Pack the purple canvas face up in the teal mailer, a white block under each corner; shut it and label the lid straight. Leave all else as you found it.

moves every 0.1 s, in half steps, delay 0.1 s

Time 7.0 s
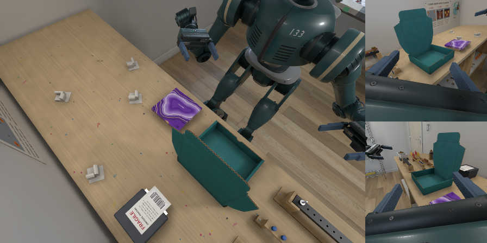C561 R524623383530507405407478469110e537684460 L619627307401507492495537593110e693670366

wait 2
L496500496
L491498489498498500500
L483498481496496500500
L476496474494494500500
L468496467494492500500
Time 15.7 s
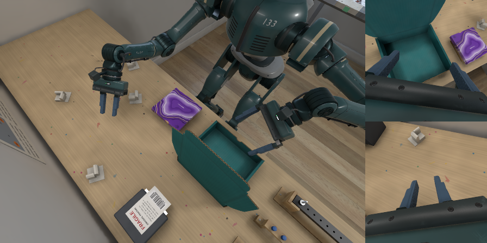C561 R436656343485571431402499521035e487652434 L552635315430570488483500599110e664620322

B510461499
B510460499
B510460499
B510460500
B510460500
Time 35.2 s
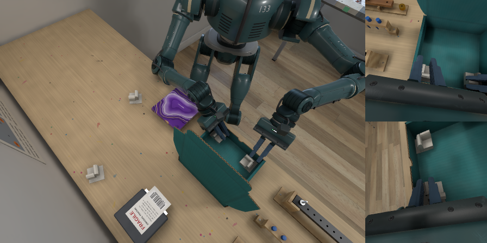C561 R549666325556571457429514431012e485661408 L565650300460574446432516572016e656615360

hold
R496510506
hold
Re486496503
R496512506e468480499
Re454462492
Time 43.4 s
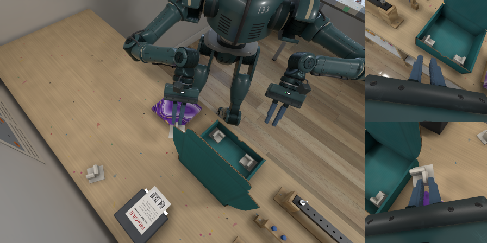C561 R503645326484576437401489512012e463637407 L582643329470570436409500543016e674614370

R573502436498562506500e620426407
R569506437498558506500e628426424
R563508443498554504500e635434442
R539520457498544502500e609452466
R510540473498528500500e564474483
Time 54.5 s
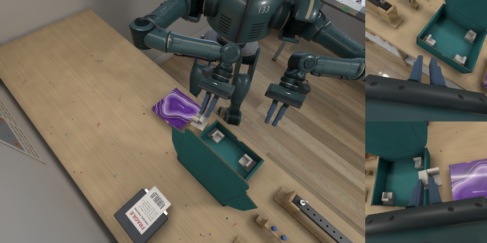C561 R526642335468571437420515558012e472608395 L582643329470570436410500543016e674614370

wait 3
B502504498
B504509496
B506514493
B508519492
B511523490
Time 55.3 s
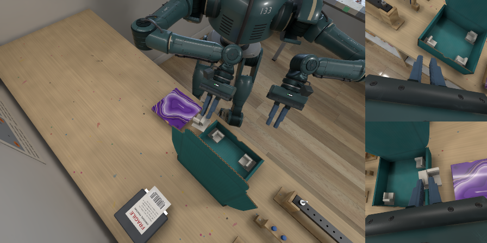C561 R527642333468571437420515558012e474608394 L584643327469570436410500544016e676614367

B513527488
B514530486
B515534485
B516536485
B517537484
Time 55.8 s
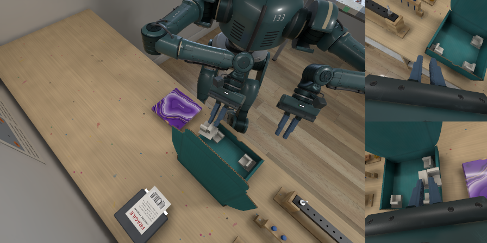C561 R534642325465571439423515562012e484608388 L590643317466570438412500548016e684614352

B518537483
B518538483
B517538483
B517537483
B516535484
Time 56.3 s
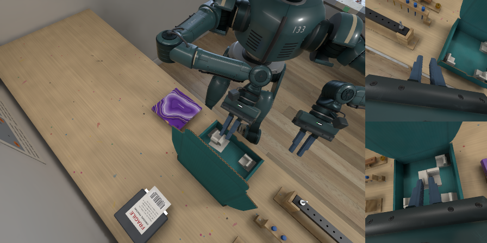C561 R542642313461571441427515567012e496608379 L598643301463570440415500553016e694614332

B515533486
B514530487
B512526488
B510523490
B508518492
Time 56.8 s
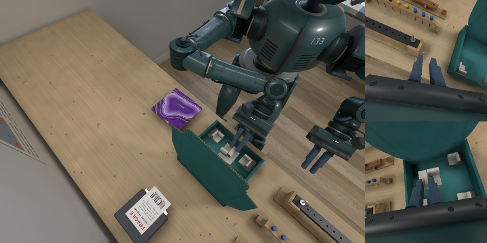C561 R549642303458571443431515570012e506608371 L604643289459570442418500557016e701614314

B506513494
B504508496
hold
hold
hold
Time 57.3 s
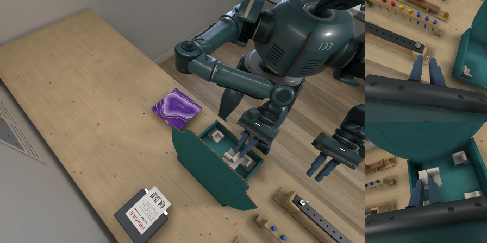C561 R551642300457571444432515572012e510608368 L606643284458570443419500559016e703614307

hold
hold
R490510469
R479524438
R471544415
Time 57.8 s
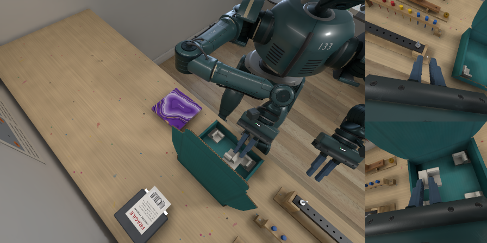C561 R550642298457571444432515572012e510609368 L606643284458570442419500559016e703614307

R469556411
R479572438
R491580467
R499562484
R501536484
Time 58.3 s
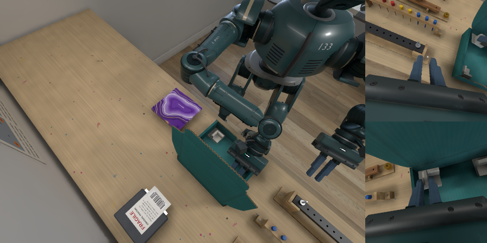C561 R545658281457571444432515572012e515617364 L606643284458570443419500559016e703614307

R499518482
R499510486
R501506490
R500506496
hold
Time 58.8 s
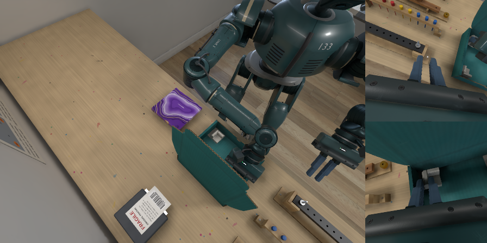C561 R544664277457571444432515572012e517620363 L606643284458570443419500559016e703614307

hold
hold
R500500500500500500510
R500500500500500500504
R502494500
R502484502
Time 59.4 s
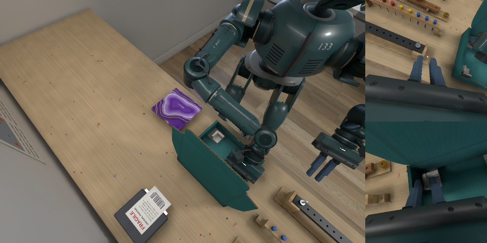C561 R544664277457571444432515572019e517620363 L606643284458570443419500559016e703614307

R504468504
R504456506e498470498
R499442512 L483502509500498500500
R492430521502498500500 L456504523502494498500
R471440538504492500500 L423506540504488496500
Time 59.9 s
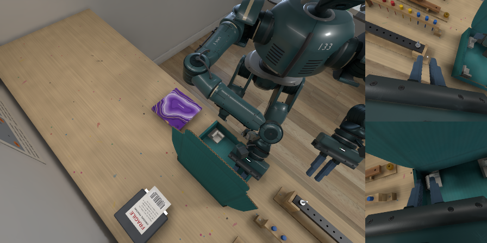C561 R545655278457571444432515572016e516615363 L605643284459570442419500558016e702614306

R441472556508482503500 L397508554506484496500e347496456
R418502570510474503500 L383512563508482497500e326494468
R412512573510472503500 L379512565508480497500e322494488
R416514572510472505500 L381510565506480496500
R416516572510472505500 L380510567506482496500e336484525
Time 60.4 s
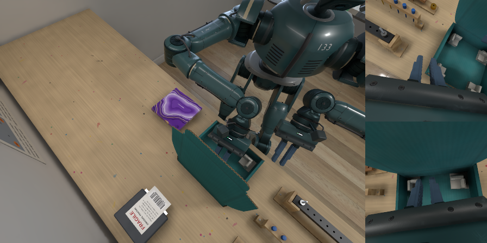C561 R530649293465574442421510560016e499611381 L580646298469575442411499546016e664614298

R414520573512472503500e466510570 L389512561506484496500e357474537
R412514571512472503500e461502617 L408506551506486498500e388478541
R421510566508472503500 L439502533504492500500
R433512557506478502500 L473502516502498500500
R457510537506486502500
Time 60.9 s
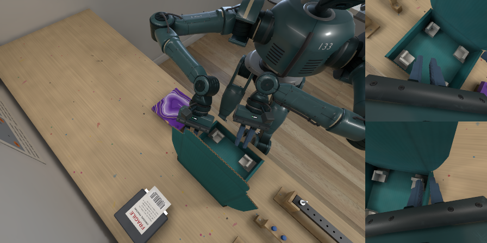C561 R508652311477577441408502539016e487611411 L554648312480579442406500533016e631610306

R481504517
hold
L500500500500500500500
hold
B499500496
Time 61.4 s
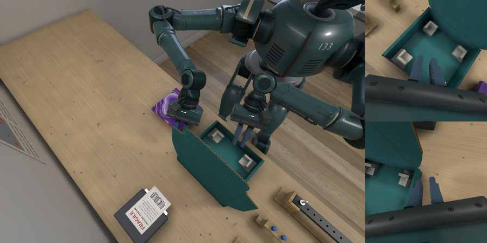C561 R502653316480579442406500533016e486612418 L554648312480579442406500533016e631610307

B496502485
B491504468
B486506452
B482507440
B481509432
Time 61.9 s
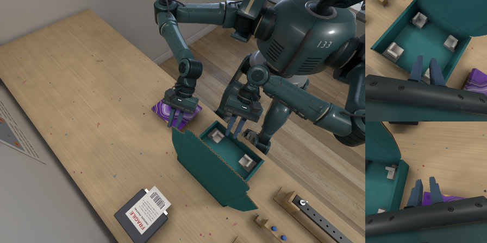C561 R496653332474579444410500543016e489612431 L547648322474579444410500543016e625610308

B480510428
R500500500 B480510428
B482508435
B485507445
B489505459
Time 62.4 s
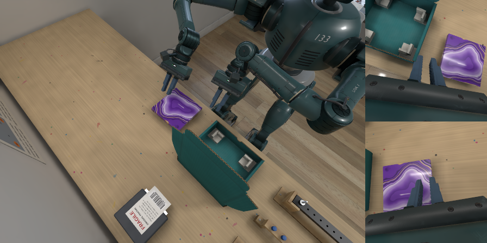C561 R489653371461579452423500564016e507612470 L536648350461579452423500564016e608610317

B493503475
hold
hold
hold
hold
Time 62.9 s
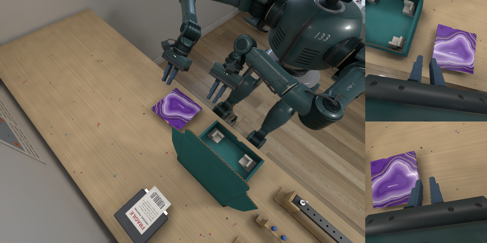C561 R489654381458579455427500568016e515612481 L535648356458579455427500568016e603610321

hold
R492508493 L489512487
R485516487 L478526474
R478526478 L465538461
R474530476 L459544457
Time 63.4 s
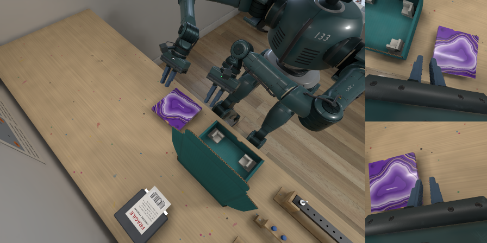C561 R487656379458579455427500568016e515612479 L532651353458579455427500568016e603611320

R476534478 L456548452
R481532484 L457550455
R491530491 L468548467
R496526498 L481544482500502502500
R500522500 L492536493
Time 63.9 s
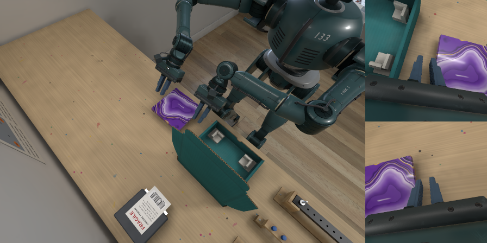C561 R482664375458579455427500568016e513615474 L522664343458579455427500568016e604617320

R500516500 L498526496
R500508500 L500516500
hold
hold
L500500500
R500500500500500500522 L500500500500500500522
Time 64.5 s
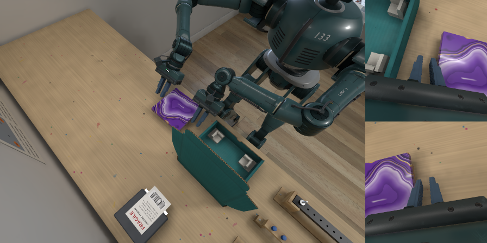C561 R482667375458579455427500568016e513617474 L521669342457579455427500569016e604620320

hold
hold
hold
R504500498500500500500
hold
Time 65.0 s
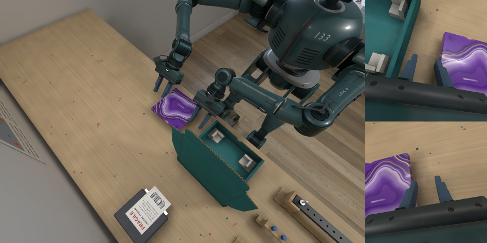C561 R482667375457579455427500569037e513617474 L521669342458579455427500568037e604620320

hold
R507500492 L495498508
R509496491 L493496509
R509486491 L493486509
R511472491 L493470508
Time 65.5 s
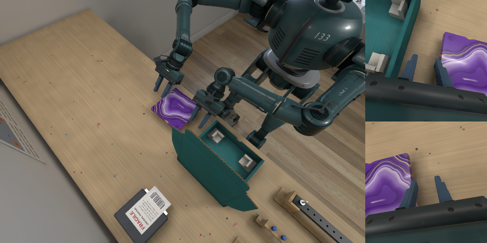C561 R482666375457579456428499569037e513617474 L521669342458579455427501568037e604620321

R511452489 L495450508
R515440483 L500438502
R533444460498498498500e491474467 L518444479
R551458434 L536458451502504502500
R565476417 L548476432
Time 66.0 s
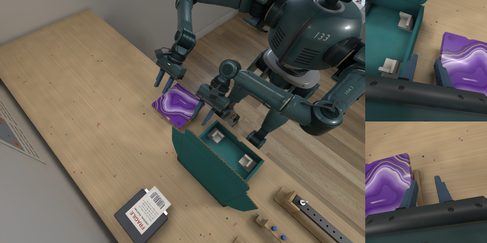C561 R485655371456579457428499570037e513613472 L524657338459579454427501568036e605615318

R569490413498500498500 L552488428502504502500
R571498413 L554496428
R571498411 L554498426502504500500
R569498411496498500500e507494408 L554500426e578494454
R569498413496500500500 L554500426502504502500
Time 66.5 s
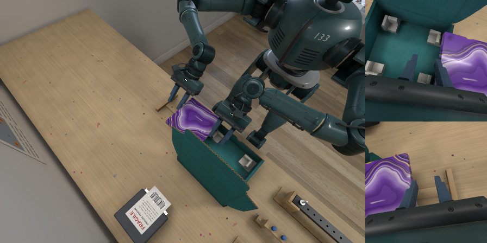C561 R500653351456579458429498571037e511612451 L538655317458579455428501569037e624614303

R571498411 L554498426502506502500
R571500413498500498500 L554500426
R569498413 L554498426
R569500415 L554500426502504502500
R560510424496500500500 L547510437
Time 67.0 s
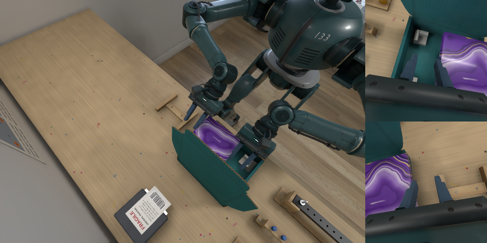C561 R516653330455579458430499572037e517611427 L553655296457579456429501571037e645613294

R549522440 L534524453
R533532462 L518532475
R519530483 L504532494
R510520495 L496520506
R508506495
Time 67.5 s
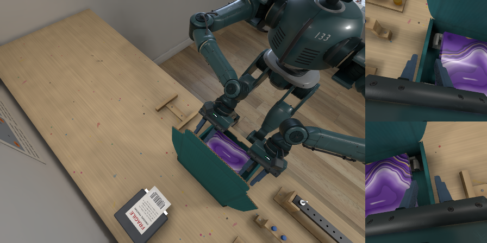C561 R523660321455579458431499573037e523614415 L560661286457579456430501571037e657616292

hold
hold
R510506497498500498500 L495506508502504502500e500498500
R514514499e502500496 L497516508502506502500e502502500
R514522497 L497522508e502504500
R510522495 L497522508
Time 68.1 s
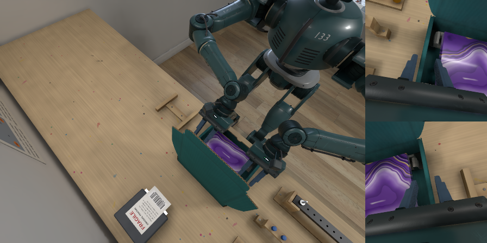C561 R523662321454579459432499573037e523615415 L560663286456579457430501572037e658617292

R508522495 L495520508
R508520495 L493520508
R508518495 L493520508
R506514494 L493516508
hold
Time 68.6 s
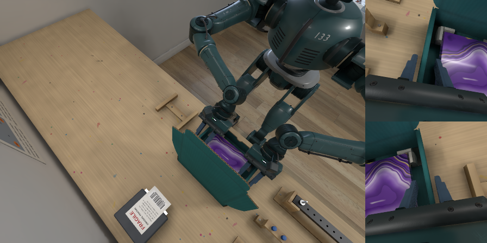C561 R524667321454579459432499573037e523618415 L560669286456579457431501572037e658619292

hold
hold
R500500506 L504498498
R493496513 L511494491
R489480513 L513478489500502500500
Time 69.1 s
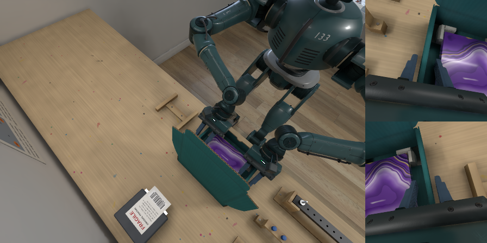C561 R524668321455579458431499573038e523618415 L561670286455579457431500573038e658619292

R489460507 L509460491
R492434501500498500500 L502434494500502500500
R490414497500494500500 L499414492500508502500
R475400492496478502500 L492398477500522504500
R459394485494460504500e486476523 L487392459500538506500e528460500
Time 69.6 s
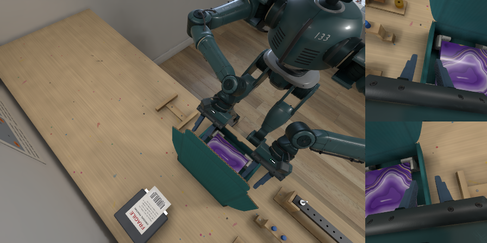C561 R521655323456579457430500571038e521612418 L562657284454578459434500575038e662615292

R447392482492450503500 L482390450497548508500
R447396482492446501500e487458535 L482392448495552510500
R445392482492444503500 L484392449495554510500e500478502
R447392480492444505500 L484392449497554510500
R448400476492446503500 L480396450497552510500
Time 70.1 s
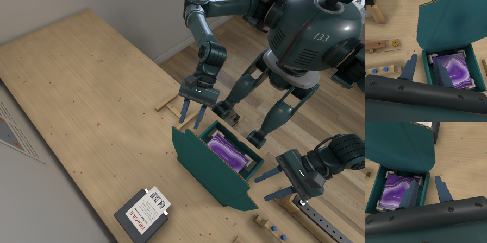C561 R509627319477575437407502536038e517603427 L558630272436574480468499595038e666607292

R452418472492452503500 L473420458495548508500
R471462466496468504500 L466464471496532506500
R489508463498486504500 L463510489498514502500
R497530466500496502500 L468528495
R496526476 L474526498
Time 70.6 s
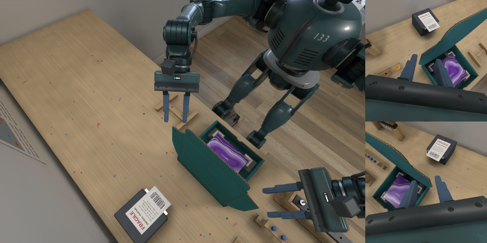C561 R500613311499571429400501502038e522600418 L551615263429570502502499600038e653603293

R499514488 L486514499
hold
hold
hold
R510498505500500500462 L499504508498502500462
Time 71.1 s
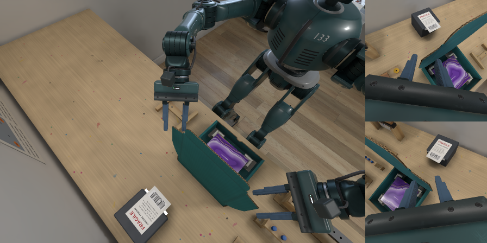C561 R500616308499571429400500502038e524601414 L547618263429570502502499600038e650604293

R523496508 L499508518498504500500
R530496506500502502500 L498506524
R530498502500506500500 L498504528500496500500
R528500496500520500500 L494502528502478500500
R527500490498538500500 L492502523502460500500
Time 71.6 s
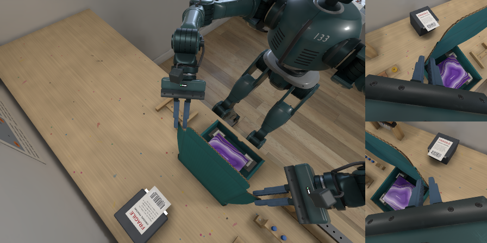C561 R505615310496571430400500506008e522601418 L547619267429571499500501600006e653605293

R517502491498556500500 L495502514502444500500
R517502491498564498500 L493502515502436500500
R515502489500566500500 L493502513502432498500
R513500489500566500500 L491502513502432498500
R511500489500562500500 L491502511502438498500
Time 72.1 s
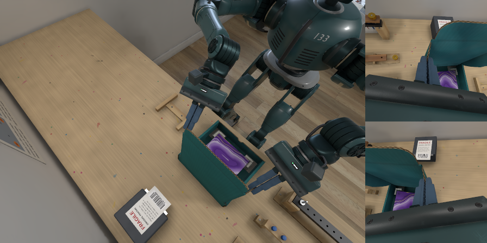C561 R509615308461571441416500555002e525594415 L546619271439570463449501586002e654600293

R509500491500556500500 L493504509502446500500
R504500494500534502500 L496502504502466500500
R500500498500514502500
R498500500
hold
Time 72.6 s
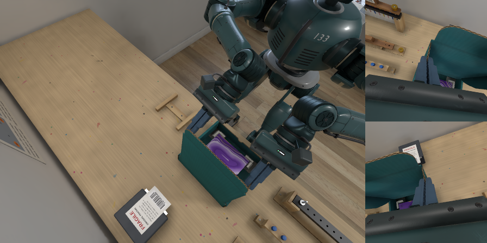C561 R511615307445571456438500578002e535591405 L545619273453570446425501566002e644596296

R498500500498500500512 L502502498502498500512
hold
hold
R504500496500500502500 L498502502
R504500498500496500500 L498500500502506500500
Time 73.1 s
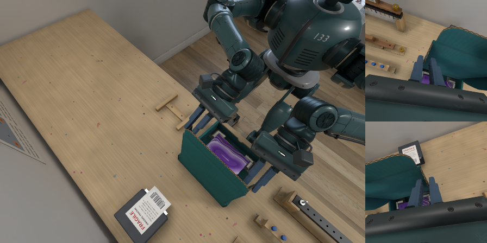C561 R510615307444571456438500579014e534591405 L545619273453570446424500566014e645596296

R498498504500470500500 L496500494502536500500
R493494513500442498500 L501494488502568500500
R492482527500426498500 L517482487500582502500
R495472536498426498500 L531470488500576504500
R487470539498452498500 L537466483500548502500
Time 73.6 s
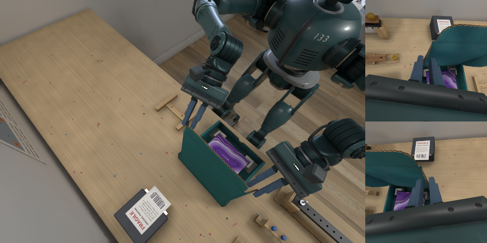C561 R509613311467571438412500547014e525593416 L547617271435571473461499592014e653600293

R475478534500480500500 L532476472500522500500
R462496519 L517494461
R456512503 L500514454
R466530479502500500500 L474530470498500500500
R489534461 L458534493e468502501
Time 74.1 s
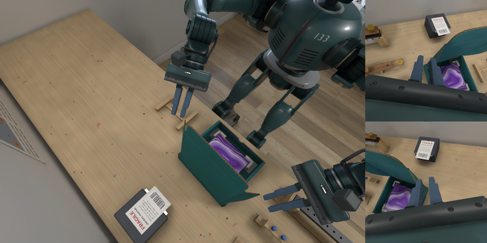C561 R501611316477570433406501533014e520596425 L551614262431571484476499597014e657602293

R513522463500500502500 L465524515498500498500
R528508478500500502500 L482508529
R538502499 L501502538
R545506512 L515504543
R561516535 L540514557
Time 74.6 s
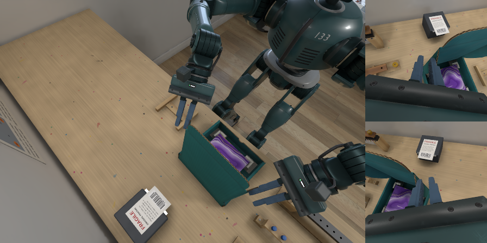C561 R505615311476571434406500534013e522597419 L547619267432571483476500597013e654602293

R580528554 L559526571
R585544563 L568540574
R582556561 L565552569
R574568556502496496500 L561564565
R568580551 L555576561
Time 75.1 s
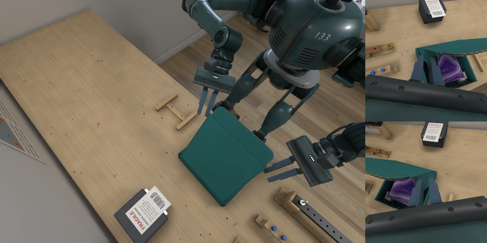C561 R522623326475570433406499534013e516599432 L563627283431571482475501597013e672606292

R561590547 L548586554
R551598540 L540594547
R547618534 L533608539
R532608525 L528604526500502498500e527522510
R519574518 L519576516e520510506
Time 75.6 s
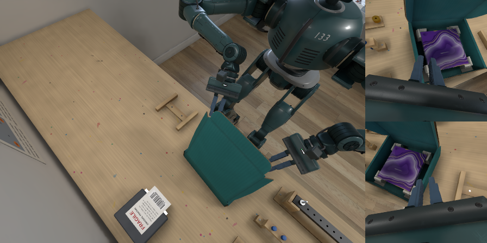C561 R535647336476570433406500533014e513609439 L574650294431571484476500597014e687613295

R509550513 L511550507
R495522512e497504514 L511522493
R487502515 L515502485
R489494513 L511494487
hold
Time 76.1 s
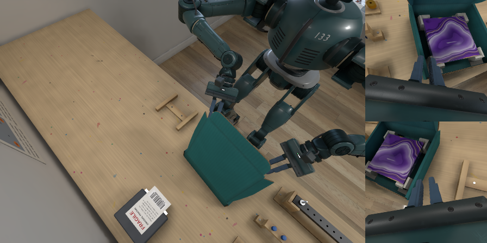C561 R535655340476571433406499533014e512615442 L578659294431571484477500597014e691614297

hold
L500500500
R498496500 L502496498
R490476505 L506478480
R479450510500504500500 L509454459500502500500
R469422516500506500500 L513430437500504500500
